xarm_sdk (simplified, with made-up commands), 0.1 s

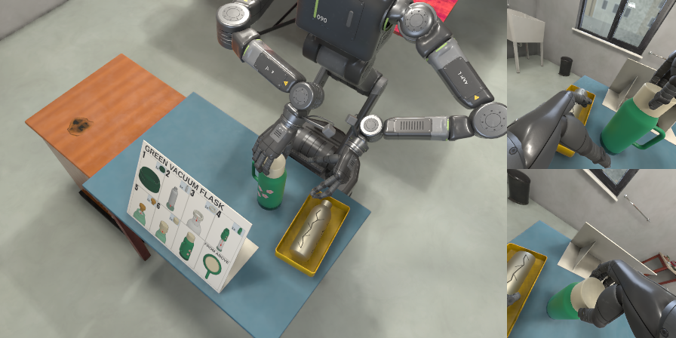R 517 117 969, 0 -1 -100, 98 -18 0, 56, tips 16 11 124, 21 82 125, 4 82 125, -13 75 121, -28 77 109. L 438 208 885, 52 -63 -57, -77 -63 0, 96, tips 15 13 123, 23 -104 125, 6 -106 125, -10 -40 66, -22 -40 59. Base. Camera 1032 419 1926, -42 -30 -86, -62 79 2
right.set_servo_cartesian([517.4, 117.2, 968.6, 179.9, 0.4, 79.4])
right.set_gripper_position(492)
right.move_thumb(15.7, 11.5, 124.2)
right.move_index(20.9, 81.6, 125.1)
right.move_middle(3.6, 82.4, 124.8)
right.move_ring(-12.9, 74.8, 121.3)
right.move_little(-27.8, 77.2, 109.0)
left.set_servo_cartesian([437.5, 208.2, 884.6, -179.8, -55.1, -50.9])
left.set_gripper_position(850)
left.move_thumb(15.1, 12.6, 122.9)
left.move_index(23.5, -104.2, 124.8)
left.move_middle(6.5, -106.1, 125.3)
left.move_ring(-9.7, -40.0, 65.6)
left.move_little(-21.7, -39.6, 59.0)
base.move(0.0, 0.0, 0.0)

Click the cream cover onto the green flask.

right.set_servo_cartesian([517.5, 116.8, 973.6, 180.2, 0.5, 79.4])
right.set_gripper_position(359)
right.move_thumb(18.5, 55.9, 111.2)
right.move_index(20.2, 55.1, 120.1)
right.move_middle(4.2, 66.7, 122.1)
right.move_ring(-12.1, 69.0, 120.3)
right.move_little(-27.7, 77.0, 109.0)
left.set_servo_cartesian([439.0, 208.2, 884.5, -179.9, -55.1, -50.9])
left.move_thumb(15.0, 12.6, 123.1)
left.move_index(23.7, -106.0, 123.8)
left.move_middle(6.5, -106.1, 125.2)
left.move_ring(-9.7, -39.9, 65.4)
left.move_little(-21.5, -39.5, 58.7)
base.move(0.1, 0.0, 0.0)
